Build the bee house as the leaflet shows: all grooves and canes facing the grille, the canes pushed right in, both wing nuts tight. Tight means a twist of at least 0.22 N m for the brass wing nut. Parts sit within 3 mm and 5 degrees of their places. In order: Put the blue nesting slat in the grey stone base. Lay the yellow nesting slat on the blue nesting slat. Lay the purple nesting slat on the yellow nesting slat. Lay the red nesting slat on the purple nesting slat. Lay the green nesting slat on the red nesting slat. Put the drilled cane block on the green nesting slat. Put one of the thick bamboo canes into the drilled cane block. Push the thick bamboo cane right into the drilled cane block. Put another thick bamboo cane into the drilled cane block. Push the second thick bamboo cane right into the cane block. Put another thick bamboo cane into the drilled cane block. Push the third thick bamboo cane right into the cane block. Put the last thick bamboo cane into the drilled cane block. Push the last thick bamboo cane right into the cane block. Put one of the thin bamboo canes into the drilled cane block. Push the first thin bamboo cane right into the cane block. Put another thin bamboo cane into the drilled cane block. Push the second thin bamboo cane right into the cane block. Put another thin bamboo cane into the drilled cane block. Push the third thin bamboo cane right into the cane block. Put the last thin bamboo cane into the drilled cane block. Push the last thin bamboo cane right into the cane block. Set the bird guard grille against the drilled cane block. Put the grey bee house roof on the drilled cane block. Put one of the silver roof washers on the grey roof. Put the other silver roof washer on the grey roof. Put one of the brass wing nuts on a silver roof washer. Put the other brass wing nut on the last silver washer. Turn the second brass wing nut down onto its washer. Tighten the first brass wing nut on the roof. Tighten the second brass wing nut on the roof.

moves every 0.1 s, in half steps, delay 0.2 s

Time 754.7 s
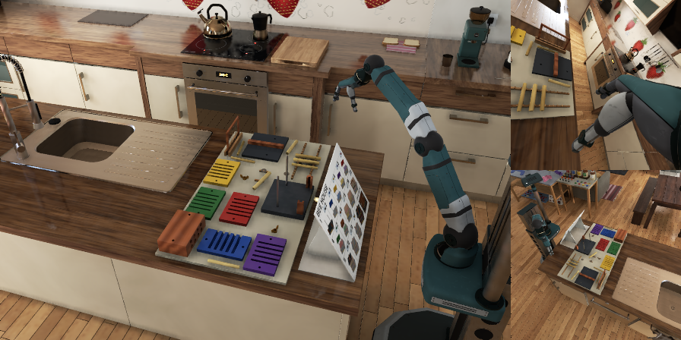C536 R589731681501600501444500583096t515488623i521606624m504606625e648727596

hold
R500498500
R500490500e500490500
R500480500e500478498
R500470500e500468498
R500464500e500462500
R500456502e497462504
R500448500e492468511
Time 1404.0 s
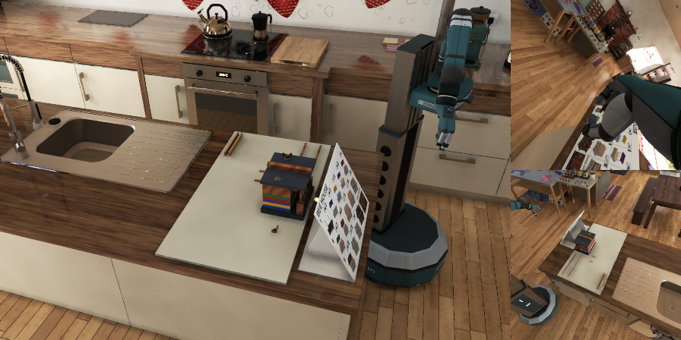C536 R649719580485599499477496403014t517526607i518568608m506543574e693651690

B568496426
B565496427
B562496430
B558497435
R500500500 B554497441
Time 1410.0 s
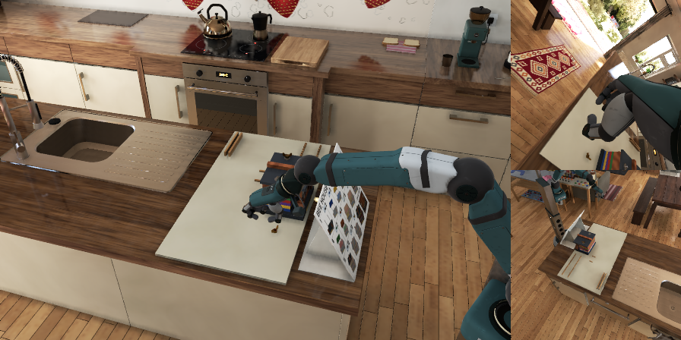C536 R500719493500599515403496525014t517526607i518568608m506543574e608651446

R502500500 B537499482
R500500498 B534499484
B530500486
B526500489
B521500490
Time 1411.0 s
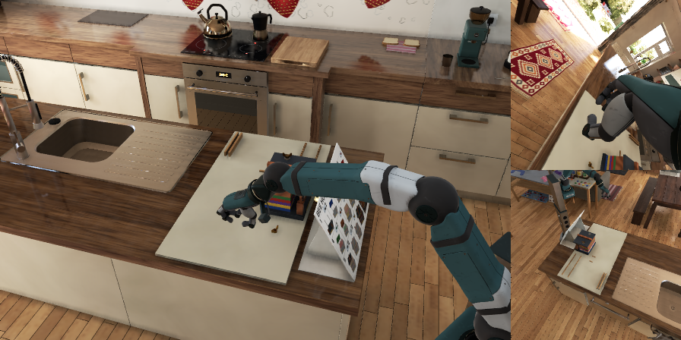C536 R484720490501599514407496536014t517526607i518568608m506543574e585651430

B506500489
B514500479
R498502500 B522499469
B529499461
R500500502 B536499453
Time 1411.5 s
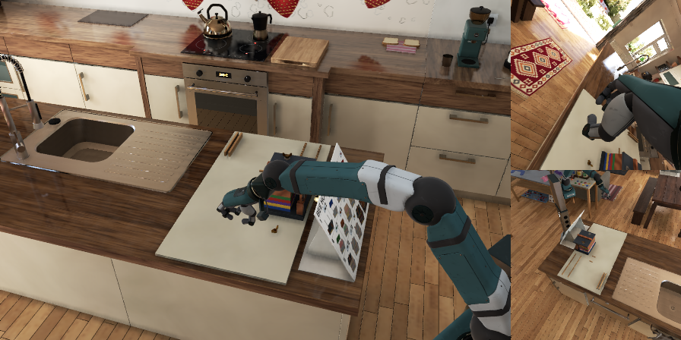C536 R484719493502599514408496539014t517526607i518568608m506543574e583651430

B542498445
B548497436
B552497430
R500500502 B555496426
B557496422
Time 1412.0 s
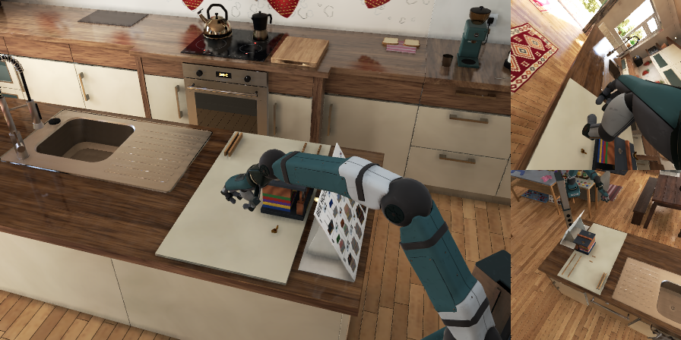C536 R485719509504599514416496554014t517526607i518568608m506543574e570651430

B558496421
B558496421
B558496421
B556496424
B552496429
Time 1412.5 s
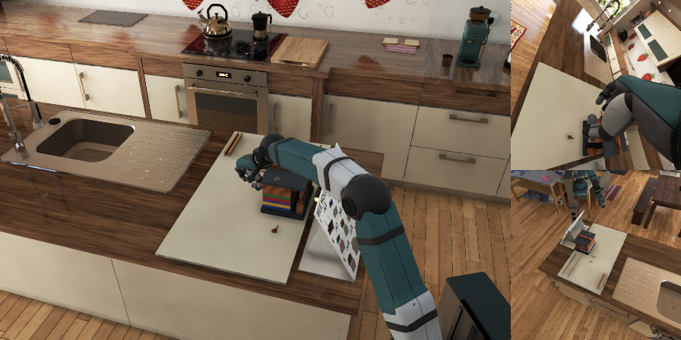C536 R493719536509599512437496578014t517526607i518568608m506543574e551651434

B547497436
B542497443
B537498450
R500500500 B531498460
B523499470
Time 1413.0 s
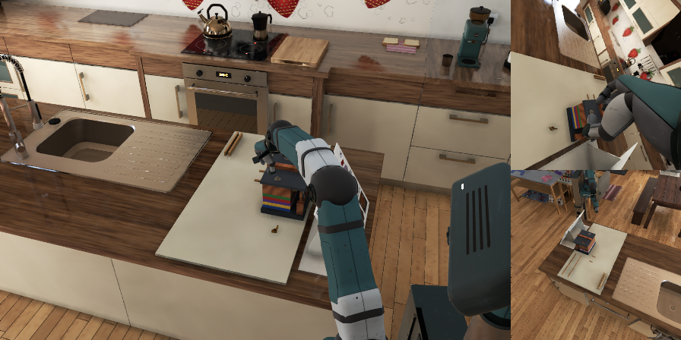C536 R506719556511599509460496591014t517526607i518568608m506543574e536651442

B515499480
B507499490
R500498498
hold
hold
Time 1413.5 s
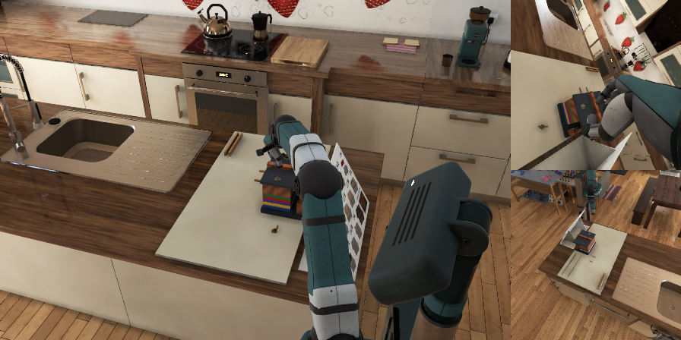C536 R512720563512599508469496595014t517526607i518568608m506543574e531651446

hold
hold
hold
hold
hold
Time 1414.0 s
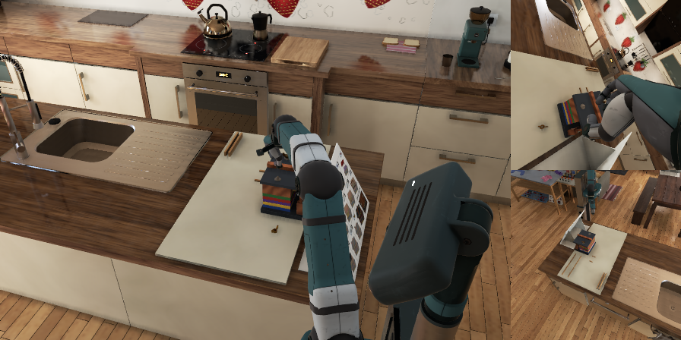C536 R512719563512599508469496595014t517526607i518568608m506543574e531651446

R500514500 B500500500
R500530502
R501558504
R501584504
R501600504
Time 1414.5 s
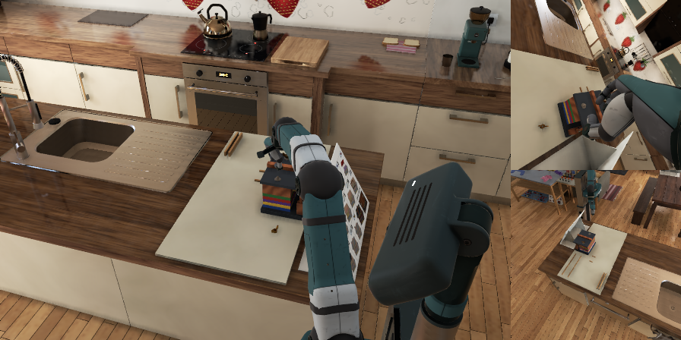C536 R512721563512599508469496595014t517526607i518568608m506543574e531652447

R501608506
R503612506
R503612506
R501612506
R501610504
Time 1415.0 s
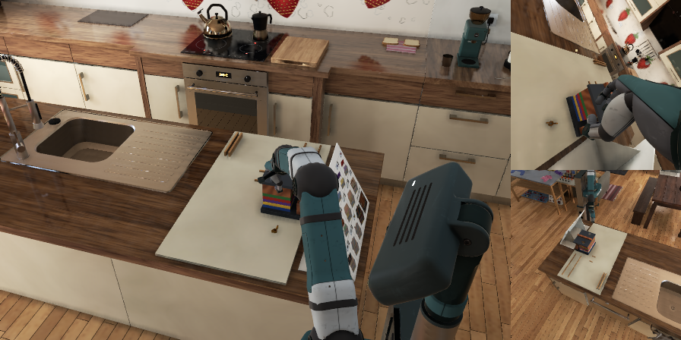C536 R513749565512599508469496595014t517526607i518568608m506543574e530659455

R501610504
R503610506500502500500
R501604506
R501594504
R500566502502500500500
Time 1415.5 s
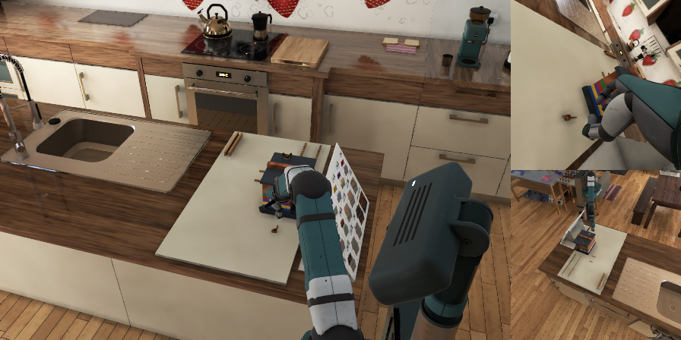C536 R513776566512599507469497595014t517526607i518568608m506543574e528673467

R500540500
R500518500
hold
hold
hold
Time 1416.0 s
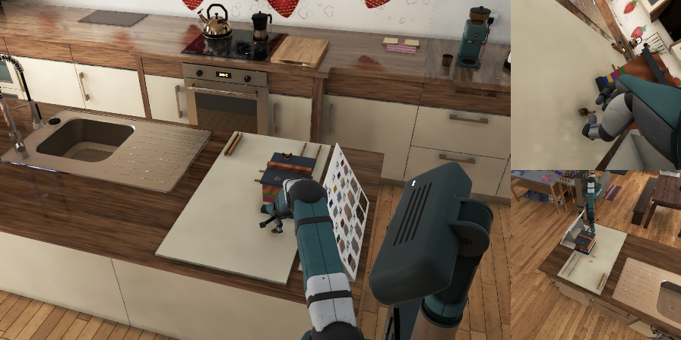C536 R513794567512599508470496595014t517526607i518568608m506543574e528683472

R500510500
R498520502
R498526502
R500524500
R500522498
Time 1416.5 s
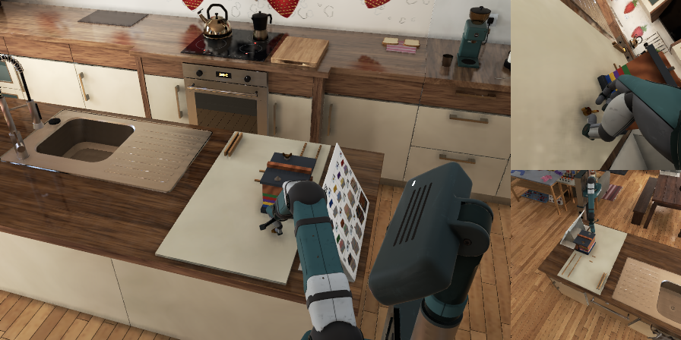C536 R513798567512599508470496595014t517526607i518568608m506543574e528685473

R500516500
hold
R500502500
hold
hold
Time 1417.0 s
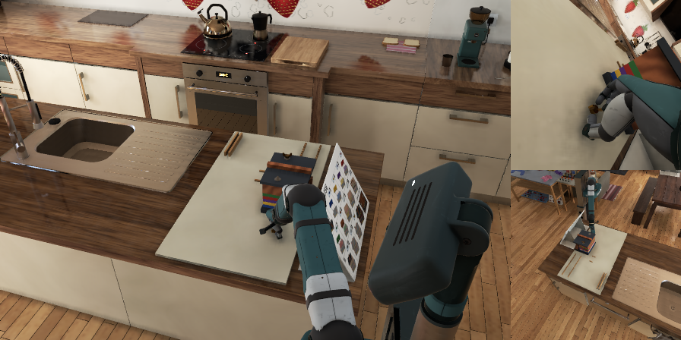C536 R513802567512599508470496595014t517526607i518568608m506543574e527688474

Rt500504500i500495500
hold
Rt500504500i500495500
Ri501495500
Ri501495500
Rt500502500i501494500
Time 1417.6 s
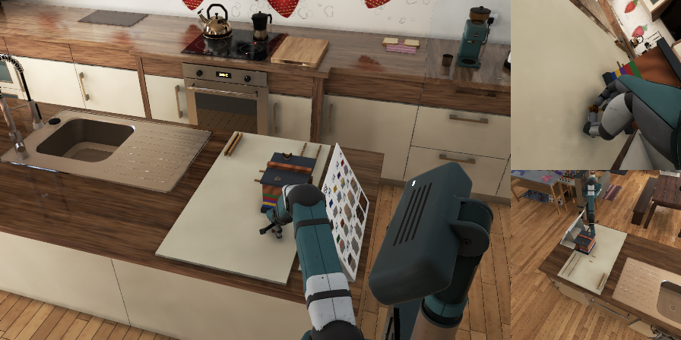C536 R513802567512599508470496595008t518530607i518563608m506543574e527688474

Rt500503500i500494500
Rt500499499i500499499
Rt500501498i500498498m500500499
Rt501504497i501496496m500500497
Rt501506497i501495497
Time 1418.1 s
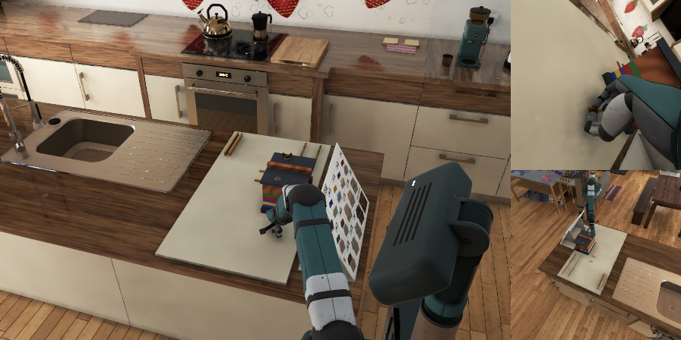C536 R513802567512599508470496595004t517531607i518558609m506543574e527688474

Ri501494498m500500497
Rm500500497
Rt500504498m500500497
Ri501494497m500500497
R500494500
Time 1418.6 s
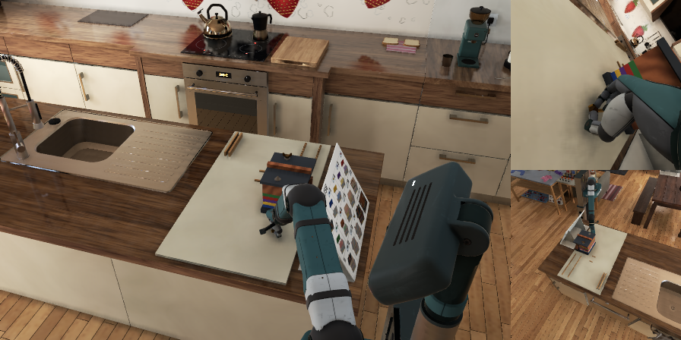C536 R513802567512599508470496595003t518533606i518558608m506543570e527688474

R500482500m500500497
R500462502
R501440506i501493496m500500497
R501420510
R502406512
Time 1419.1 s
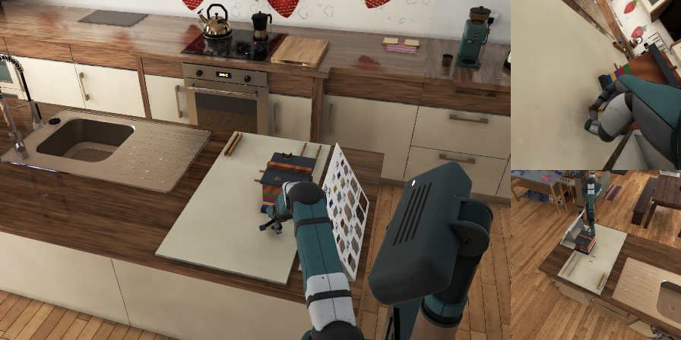C536 R513796568512599508470496595003t518533606i518558608m506543565e528686473

R502398514m500501499
R502398516
R503402525500502500500
R505410537
R505430551
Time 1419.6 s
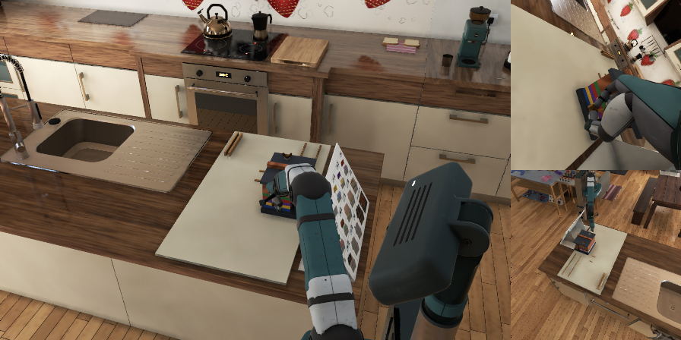C536 R514771571512599508470496595003t518533606i518558608m506544563e529674467

R507460566498502500500
R510482576500504500500
R509496580
R509500568502502500500
R506500545
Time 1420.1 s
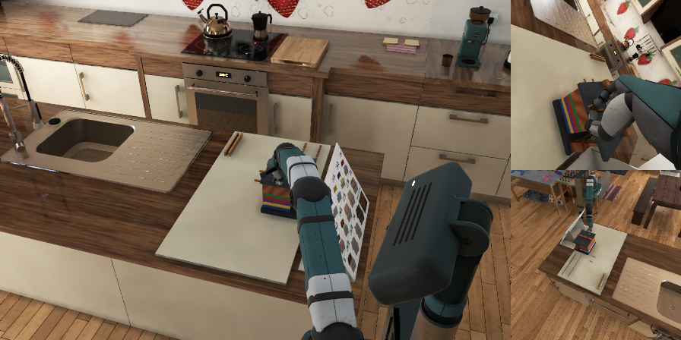C536 R515758586512599507472497596003t518533606i518558608m506544563e530681471

R503498525
R501498508502500500500
R500498502
hold
hold
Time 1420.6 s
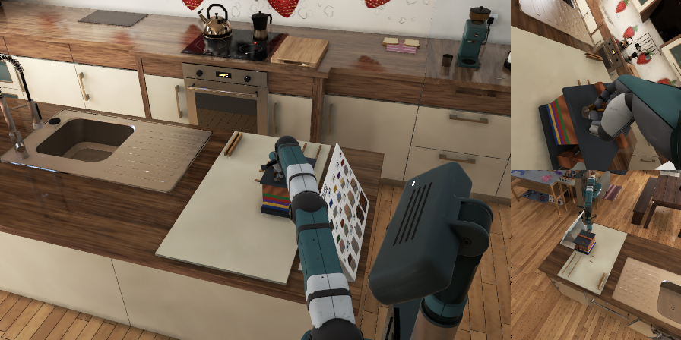C536 R517758596512599507473496596003t518533606i518558608m506544563e530698478

R500502500500502502500
R502502502
R502502502498502502500
R500502502498504502500t499504498m500501499
R500502500
hold
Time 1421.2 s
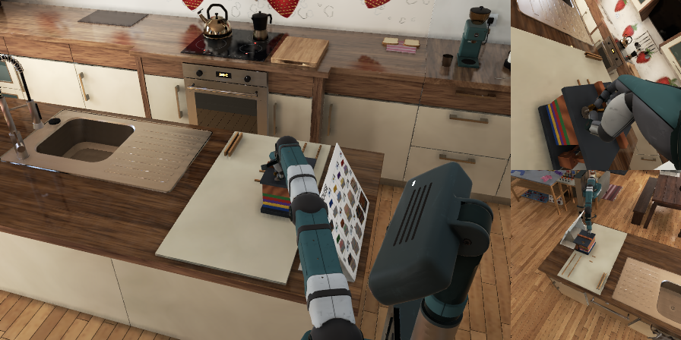C536 R517758597512599507475497597003t518533606i518558608m506544563e530700478

hold
hold
R500504500502502502500
R500508498
R500510498502502502500
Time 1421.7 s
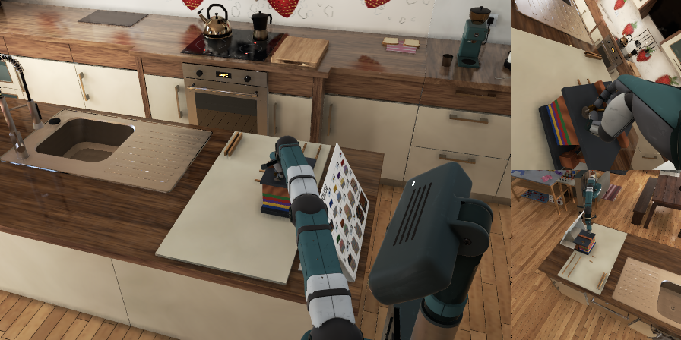C536 R517759597511599506476497597004t518533606i518558608m506545562e530701478

R500510500
R500510500
R500506500
R500502500
hold
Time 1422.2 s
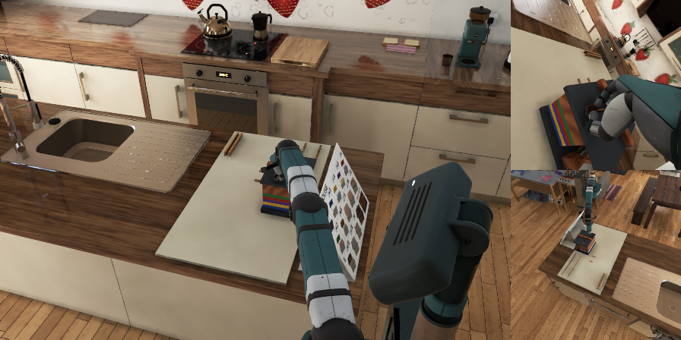C536 R517761597510599507477495597004t518533606i518558608m506545562e530699478

hold
Rt500502499i501496498
Rt500500501i500499500
Rt500498500i500502500
Rt500496500i500504500
Rt499494499i499509499m500499503
Rt500493501i499508499m500499506
Rt500497500i499505500
Ri500501500m500500506
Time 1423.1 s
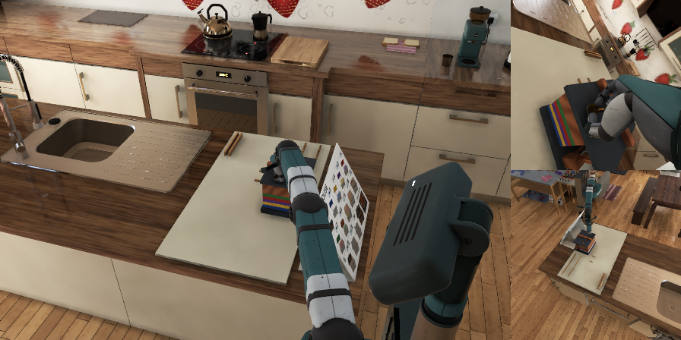C536 R517762597510599507477495597012t517528606i518565608m506545564e530700478

R500494500m500500506
R500482500m500499505
R499472496
R499466490
R501468476502502502500
